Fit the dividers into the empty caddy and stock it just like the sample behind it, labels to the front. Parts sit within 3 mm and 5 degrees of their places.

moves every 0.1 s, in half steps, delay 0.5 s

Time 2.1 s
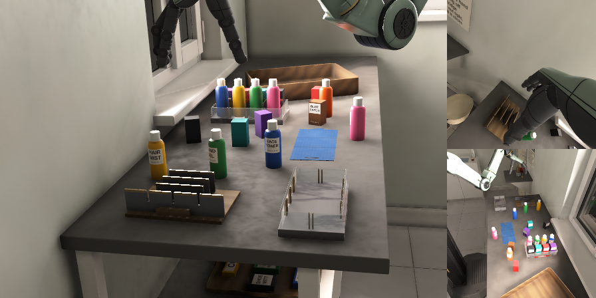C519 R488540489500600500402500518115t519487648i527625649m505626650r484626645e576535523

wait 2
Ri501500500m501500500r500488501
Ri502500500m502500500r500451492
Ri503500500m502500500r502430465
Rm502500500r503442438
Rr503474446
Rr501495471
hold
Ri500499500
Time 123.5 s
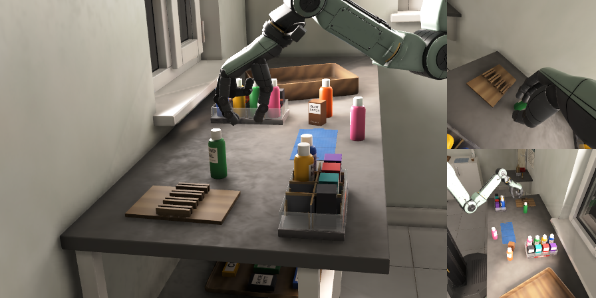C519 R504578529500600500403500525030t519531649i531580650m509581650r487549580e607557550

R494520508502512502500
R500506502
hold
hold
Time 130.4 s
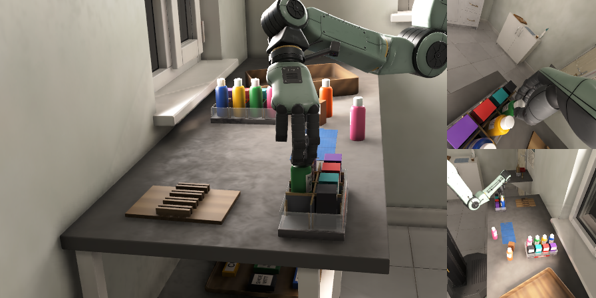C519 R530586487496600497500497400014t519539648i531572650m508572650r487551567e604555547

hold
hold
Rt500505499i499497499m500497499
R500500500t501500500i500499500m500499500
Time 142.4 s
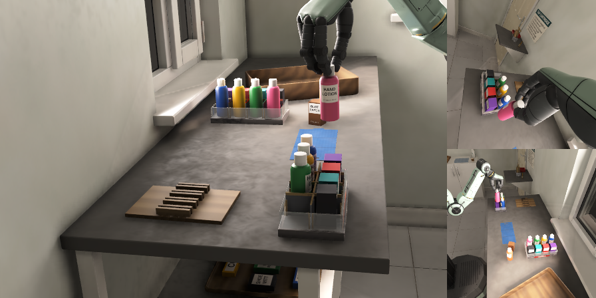C519 R547555519500600502427501432014t519538648i531572649m508571650r487552567e629555549

R461502419498442500500
R465502423498446498500t501509498
R467508427498452498500
R470518435498458500500
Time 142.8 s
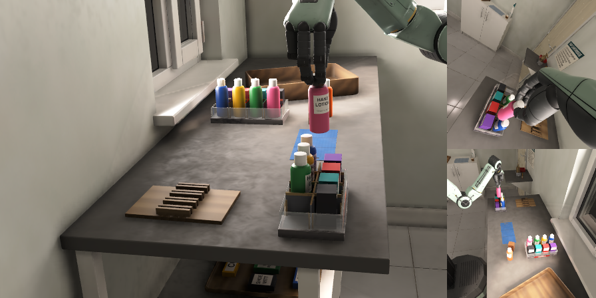C519 R537555498500600501474501403014t519538648i531572649m508571650r487552567e612546543

R476530447498462500500
R483550463500464500500
R491564480500466500500
R498564492498470500500
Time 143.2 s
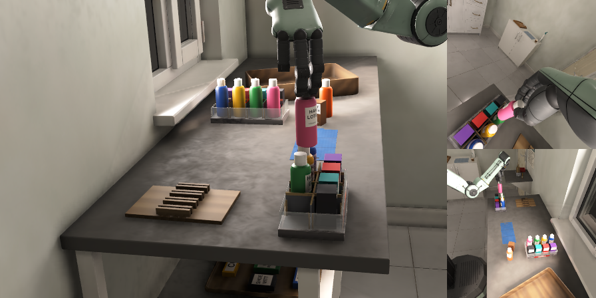C519 R530555483500600501510501401014t519538648i531572649m508571650r487552567e597534534

R500550498498478502500
R502528500500490502500
hold
R500498502500500500500
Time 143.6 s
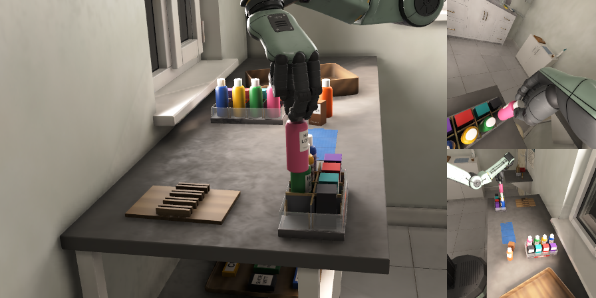C519 R526566474501600501539500408014t519538648i531572649m508571650r487552567e589524528

R500498502
hold
R500502500
R500510498498498502500
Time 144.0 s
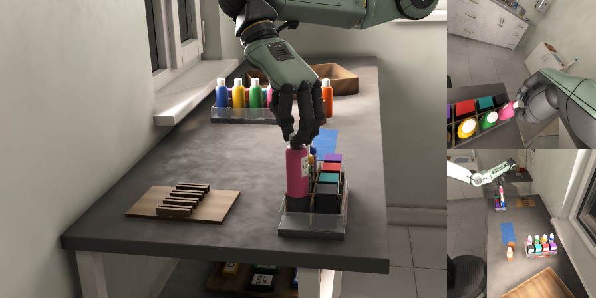C519 R526573474500600500548500412014t519538648i531572649m508571650r487552567e588522527

R500520498496496504500
R502536500
R500546502
R500542500
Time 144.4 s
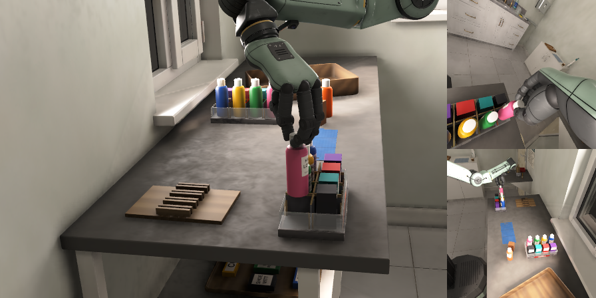C519 R526573474500600500548500412014t519538648i531572649m508571650r487552567e588522527

R500532500
R500524500
R500514500
R500504500
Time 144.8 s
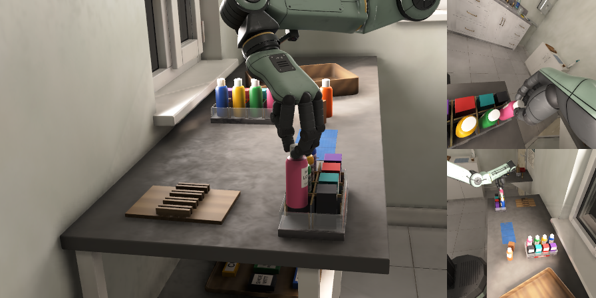C519 R526582474499600498550499413014t519538648i531572649m508571650r487552567e588523527

hold
hold
R500502500t501507498i499498499m500496498
Rt500502500i500499500m500499500
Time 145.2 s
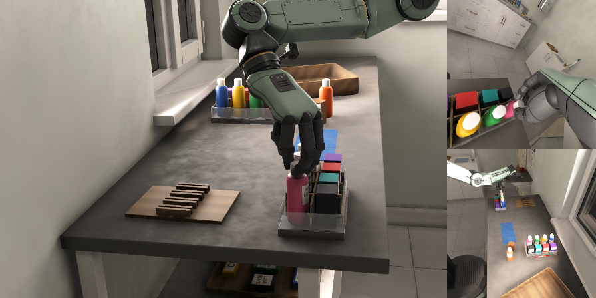C519 R526587473499600498549499413014t519538648i531572649m508571650r487552567e588522527

Rt500499500i500501500m500501500
hold
Rt500499500i500501500m500501500
Rt500499500i500501500m500501500
Rt500497500i500504500m500504500
Rt500495500i500505500m500508500r500498504
Rt500496500r500497507
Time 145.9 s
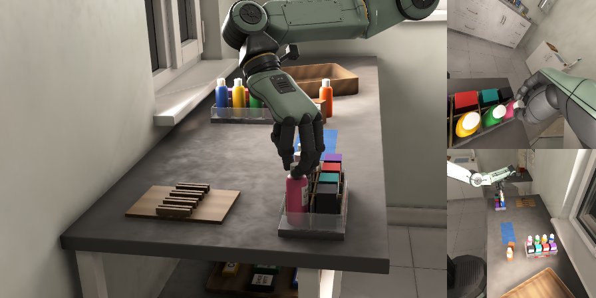C519 R526587473498600498549499413017t519536648i531573649m508572650r487552567e588522527

Rt500499500i500503500m500504500r500497508
R500494500r500499507
R500474502500502500500r500500505
R502454500500506500500r500500503
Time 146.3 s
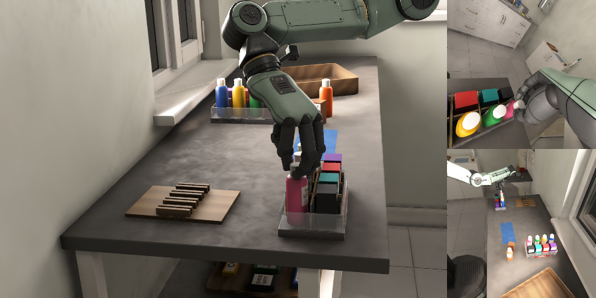C519 R526587473498600498549499413024t519533649i531577649m508576650r487551568e588522527

R504448498500520500500
R508452498500534500500r500500501
R512454498500542498500
R518458497500546498500
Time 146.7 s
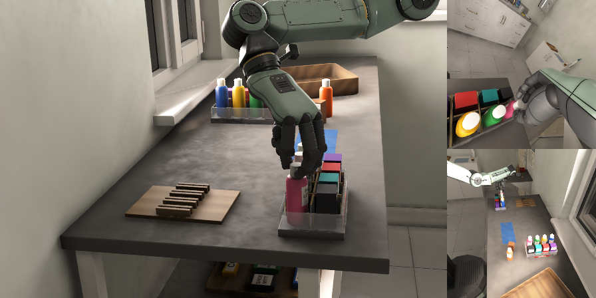C519 R526584473499600498549499413028t519532648i531579649m508580650r487549578e589523527

R522462493500548498500
R530466491500552498500
R538472489500556498500
R546480488500556498500
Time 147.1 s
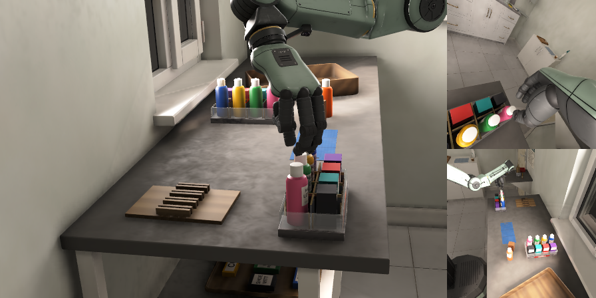C519 R528573473498600499528499404028t519532649i531579649m508580650r487548579e595531530

R549486486500556500500
R551492486500554500500
R549500486500548498500
R536514489500536498500
